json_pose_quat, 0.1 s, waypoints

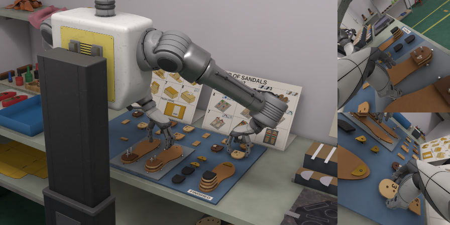R 564 -295 28, 0 0 -100, 0 100 0, 52, tips 12 13 134, 26 80 136, 6 81 136, -11 43 71. L 366 -16 77, -1 -1 -100, 0 100 -1, 72, tips 11 -7 134, 26 -95 136, 7 -95 135, -11 -44 70. Base. Camera -1089 -947 989, 78 48 -41, 53 -85 3
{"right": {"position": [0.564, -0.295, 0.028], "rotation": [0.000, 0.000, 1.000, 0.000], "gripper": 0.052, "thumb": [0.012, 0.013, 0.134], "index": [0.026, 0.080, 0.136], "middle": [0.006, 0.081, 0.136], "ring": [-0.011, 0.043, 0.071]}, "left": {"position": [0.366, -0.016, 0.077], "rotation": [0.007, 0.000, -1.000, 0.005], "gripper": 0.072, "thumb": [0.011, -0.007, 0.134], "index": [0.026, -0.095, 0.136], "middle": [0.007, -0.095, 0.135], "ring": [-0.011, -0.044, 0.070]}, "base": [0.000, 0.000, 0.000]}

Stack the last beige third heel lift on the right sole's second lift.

{"right": {"position": [0.562, -0.293, 0.032], "gripper": 0.034, "thumb": [0.014, 0.039, 0.130], "index": [0.025, 0.069, 0.134], "middle": [0.007, 0.068, 0.132], "ring": [-0.011, 0.043, 0.066]}, "left": {"position": [0.458, 0.022, 0.073], "rotation": [0.002, 0.001, -1.000, 0.000], "index": [0.026, -0.094, 0.135], "ring": [-0.011, -0.043, 0.071]}, "base": [0.000, 0.000, -0.001]}
